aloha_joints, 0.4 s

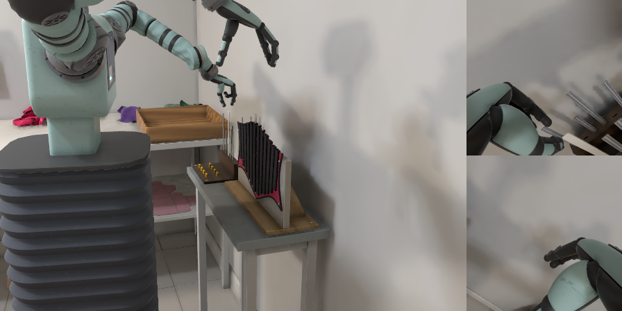R joints 134 113 -108 132 -114 85 -159, 359 -334 483, 0 0 -100, 100 0 0, 81, tips 13 -10 103, 18 89 104, 3 90 105. L joints 52 102 -76 116 54 -42 86, 432 459 248, 9 3 -100, -97 -24 -9, 9, tips 12 -24 105, 13 -55 105, 6 -36 62. Torso joints 361. Base. Camera 201 -1249 581, 14 95 -29, 99 -15 0
[0.909, 1.777, -1.326, 2.026, 0.939, -0.741, 1.508, 0.11, 0.012, -0.024, 0.105, 0.013, -0.055, 0.105, 0.006, -0.036, 0.062, 2.331, 1.972, -1.885, 2.312, -1.982, 1.489, -2.773, 1.00, 0.013, -0.010, 0.103, 0.018, 0.089, 0.104, 0.003, 0.090, 0.105, 0.361, 0.000, 0.000, 0.000]

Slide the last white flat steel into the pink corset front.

[0.912, 1.772, -1.324, 2.027, 0.941, -0.751, 1.513, 0.11, 0.012, -0.024, 0.105, 0.012, -0.055, 0.105, 0.005, -0.037, 0.062, 2.331, 1.972, -1.885, 2.312, -1.982, 1.489, -2.773, 1.00, 0.013, -0.010, 0.103, 0.018, 0.089, 0.104, 0.003, 0.090, 0.105, 0.361, 0.000, 0.000, 0.000]
